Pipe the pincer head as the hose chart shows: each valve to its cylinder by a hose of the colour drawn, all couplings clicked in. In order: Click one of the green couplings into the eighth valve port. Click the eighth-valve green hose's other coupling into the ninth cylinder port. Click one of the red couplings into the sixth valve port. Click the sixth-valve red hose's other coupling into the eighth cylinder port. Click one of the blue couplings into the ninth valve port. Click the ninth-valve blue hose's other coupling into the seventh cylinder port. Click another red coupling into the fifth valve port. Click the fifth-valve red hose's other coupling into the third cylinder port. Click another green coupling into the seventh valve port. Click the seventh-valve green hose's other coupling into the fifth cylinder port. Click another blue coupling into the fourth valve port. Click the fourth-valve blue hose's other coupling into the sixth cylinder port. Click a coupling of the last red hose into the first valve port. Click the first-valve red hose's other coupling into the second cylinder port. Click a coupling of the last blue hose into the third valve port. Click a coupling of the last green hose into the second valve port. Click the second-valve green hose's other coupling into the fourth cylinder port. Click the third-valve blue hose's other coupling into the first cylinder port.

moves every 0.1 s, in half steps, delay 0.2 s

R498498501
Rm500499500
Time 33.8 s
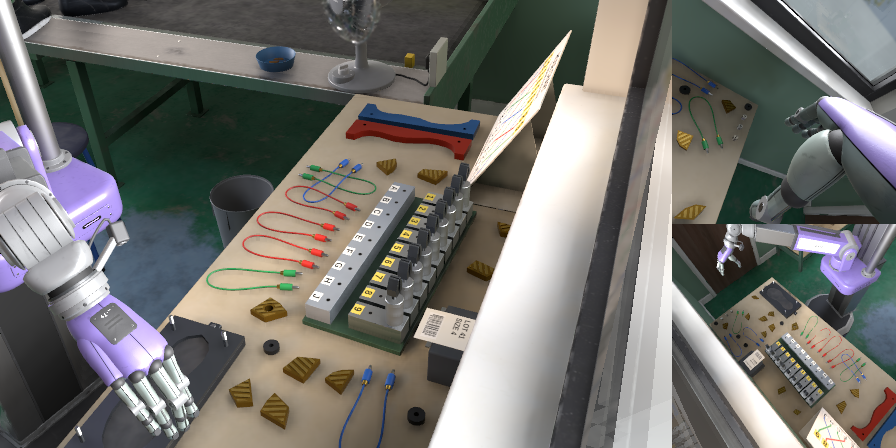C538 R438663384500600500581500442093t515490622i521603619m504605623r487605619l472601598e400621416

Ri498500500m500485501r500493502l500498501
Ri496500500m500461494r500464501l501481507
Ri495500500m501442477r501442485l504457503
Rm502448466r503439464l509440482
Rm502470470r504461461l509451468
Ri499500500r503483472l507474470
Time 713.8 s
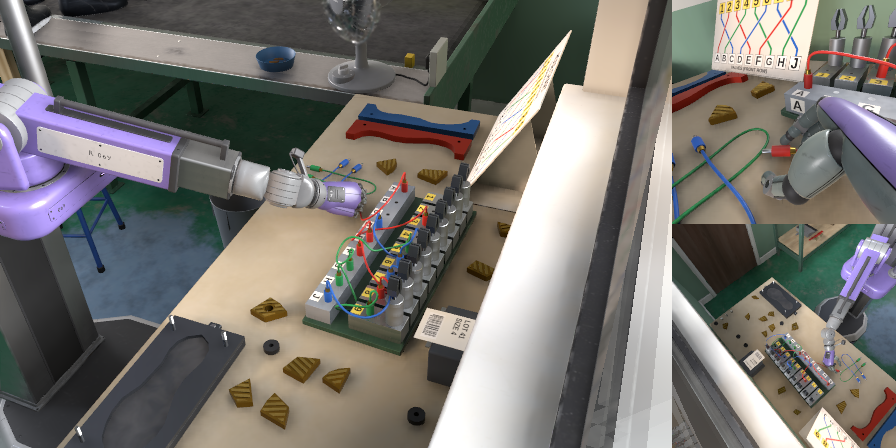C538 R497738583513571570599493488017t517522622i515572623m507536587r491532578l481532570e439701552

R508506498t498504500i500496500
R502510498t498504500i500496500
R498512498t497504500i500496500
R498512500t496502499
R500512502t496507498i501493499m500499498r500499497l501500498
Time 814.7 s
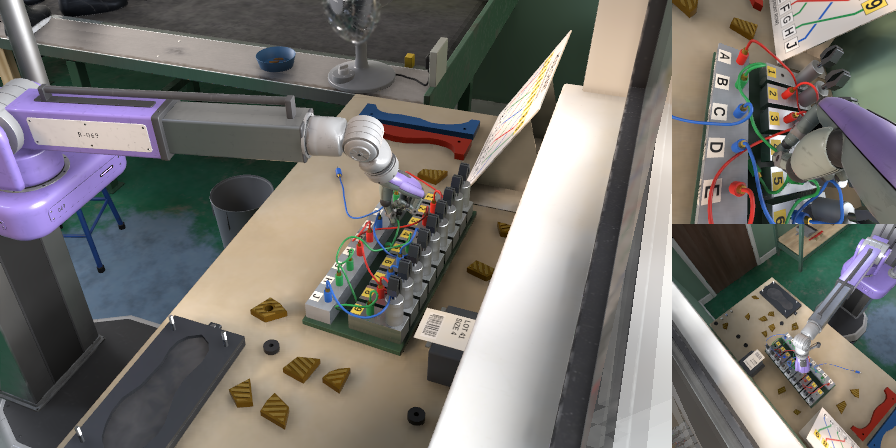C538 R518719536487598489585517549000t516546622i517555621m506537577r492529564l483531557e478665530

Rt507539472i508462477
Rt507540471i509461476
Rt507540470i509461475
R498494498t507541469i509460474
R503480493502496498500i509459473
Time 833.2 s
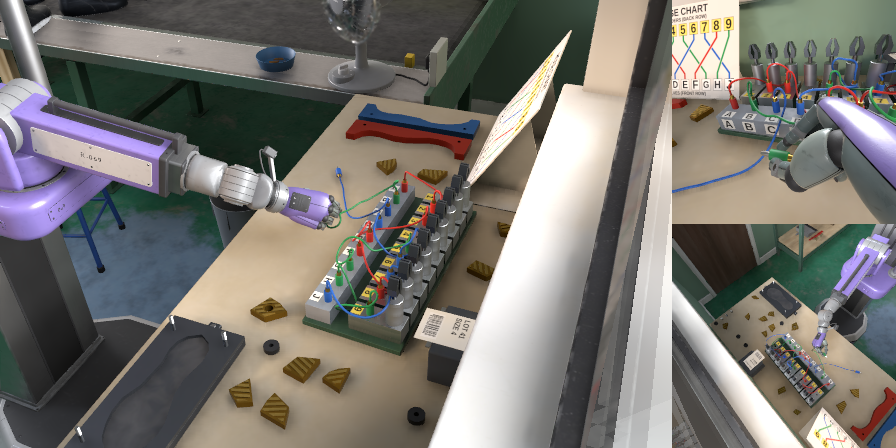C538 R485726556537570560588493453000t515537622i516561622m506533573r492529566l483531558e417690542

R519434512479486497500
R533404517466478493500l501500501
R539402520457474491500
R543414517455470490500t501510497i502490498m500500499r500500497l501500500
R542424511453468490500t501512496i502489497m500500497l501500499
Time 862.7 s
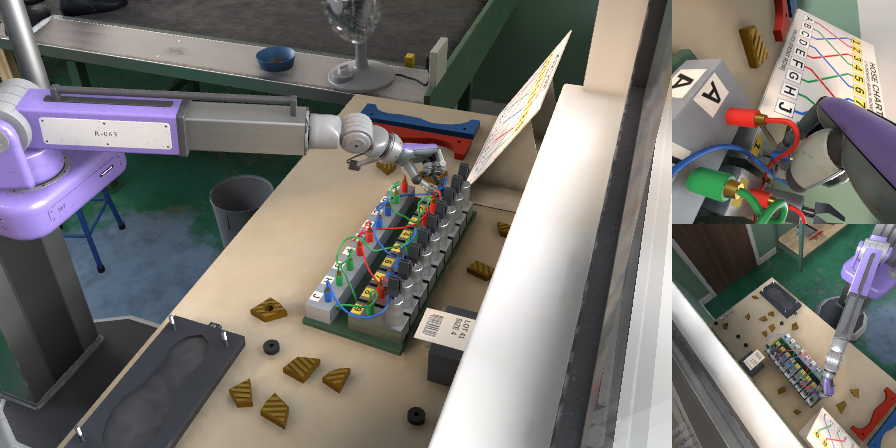C538 R543723567555571455565497576000t513537622i516560622m507533570r492529564l482530557e475683567

R530494497r500501501l501500503
R530496497m500500503l501500503
R521498493
R510498491
Rt501510496i500493498r499500500
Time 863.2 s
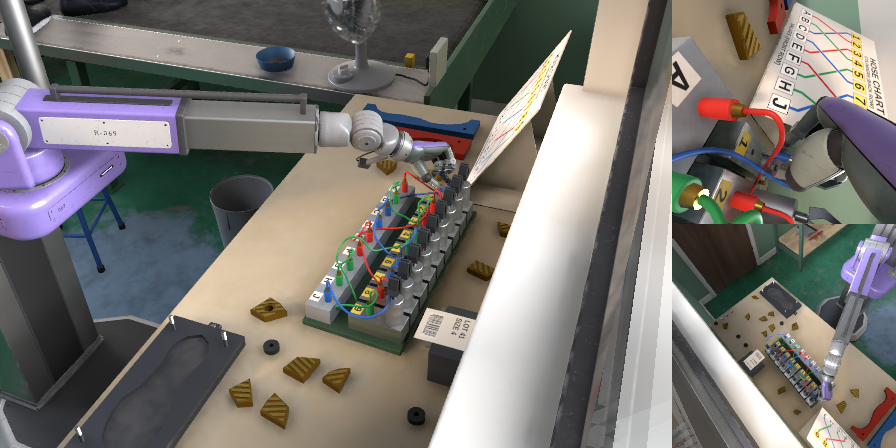C538 R550722567555571455565497576000t514537623i517560622m507533574r492530566l483531559e481683566

Rt501512496i501491498m500500499r499500499l501500500
Rt500513495i501489497m500500498r499500497l501500499
Rt500514495i502487496m500500497
Rt500514495i502486496l501500499
Rt500513496i502488497m500500498r500499498
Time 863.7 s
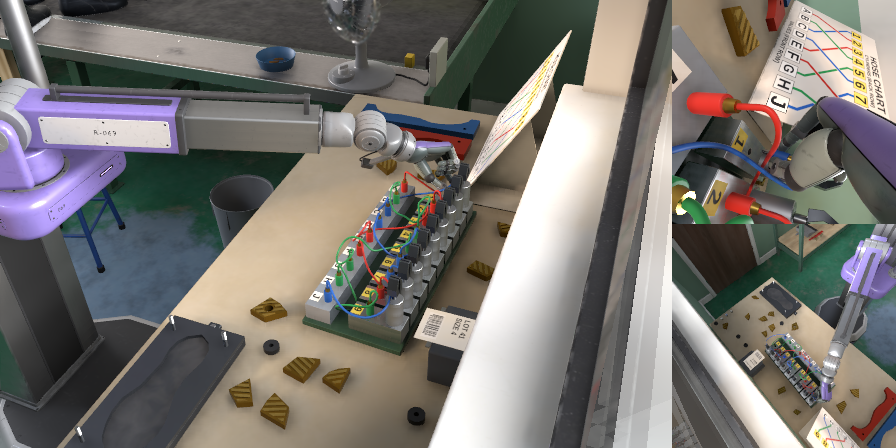C538 R550722567555571455565497576000t517538622i516561622m507533572r492530565l483531558e481683566

Rt500511496i502489497
R505498493t499510497i501490498
Rt499509497i501491498m500500501r500500499
R505500493t499508497l501500502
R504500491t498508497i501492498m500500502r499501500
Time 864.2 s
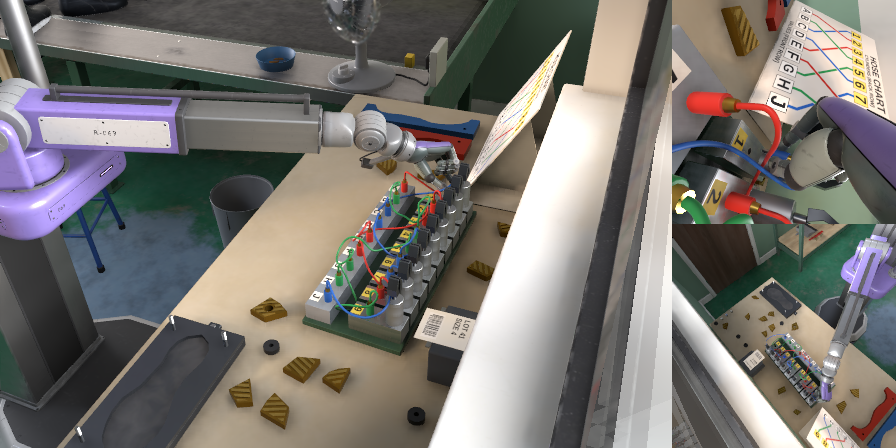C538 R551722566555571455565497576000t518538622i516562622m507533571r492529564l483531557e482683566

Rm500500503r499501501l501500503
Rt498507497r499500501
Rm499500503r500500501l501501503
Rt498507498r500500501
hold
Ri501493498m500501501l501500502
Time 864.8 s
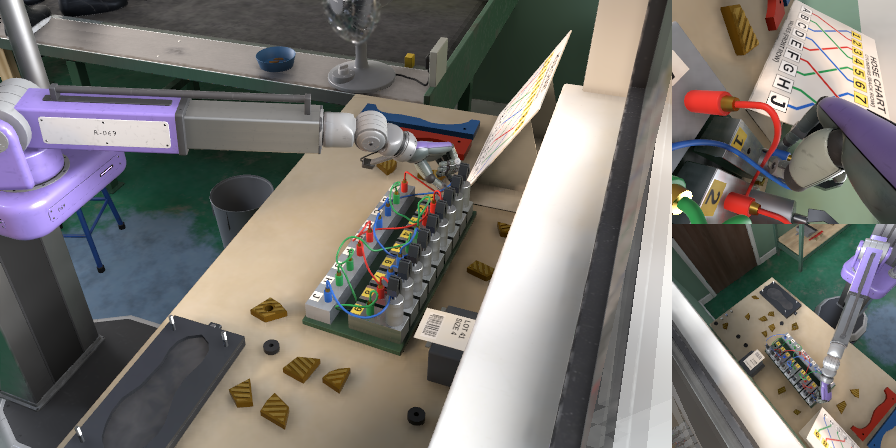C538 R551722566555571456565497576000t518538622i516562622m506533575r492530568l483531560e482683565

Rt498506498i501494499m500501502r500500501l501500502
R504498491m500501502l501500503
Rm500500502r499500501
Rm500500502r499500501l500501503
Rt498505499m500500502
hold
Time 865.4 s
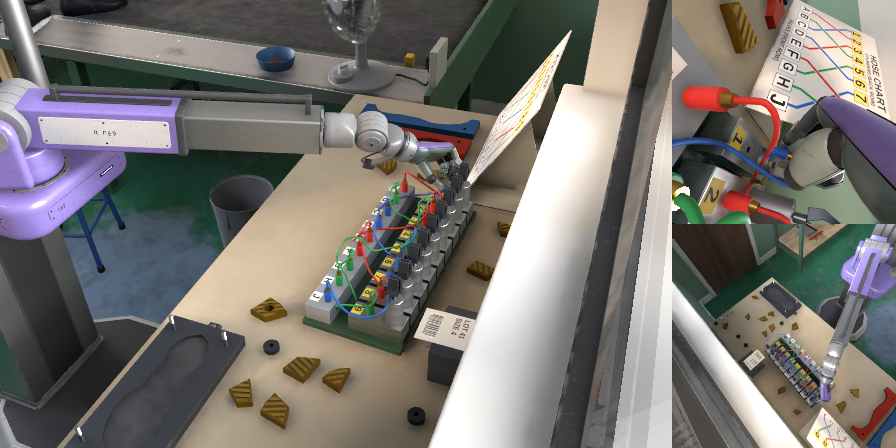C538 R551722566555571456565497576000t518538622i516563622m506534578r492530570l483531563e482683565

hold
Rt498509497i501489498
R499498496t499515494i502484496m500500498r500500498l501500499
R494498499t500518492i503481494m500499496r500499496l501500497
R490494502m500499496l501500496
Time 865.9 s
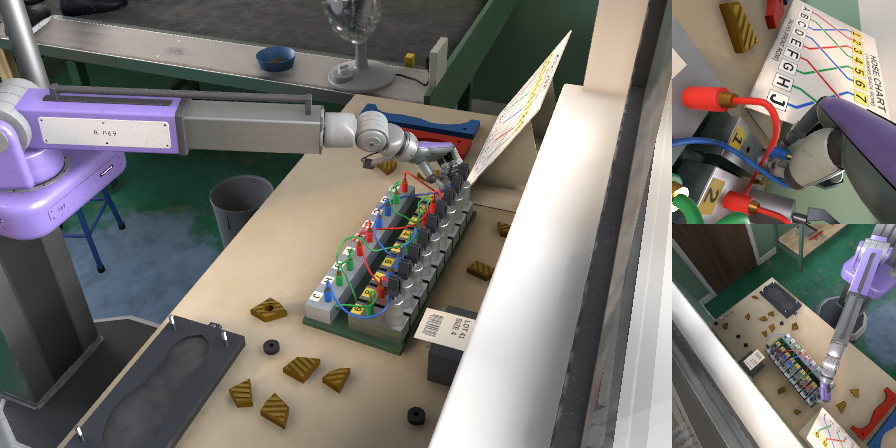C538 R551722566555571456565497576000t517538623i516562622m506534579r491530571l482531564e482683565

R480490503497500503500m500499496r500499496l501500496
R470488503493498506500t500513495i502487497m500499496r500500496l501500497
R466490504491496506500t499509497i501491498r500500496
R472494504493496504500m500500498l501500500
R482496502495498503500m500501500
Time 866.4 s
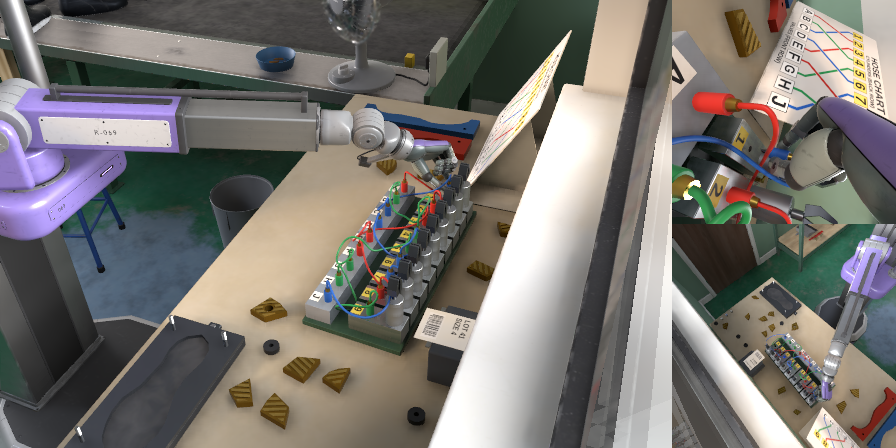C538 R547721566554570454565501576000t516538622i516562622m507532573r492529566l483531558e478680566

Rl501500502
hold
hold
R495504497509500496500
R491510498515500493500
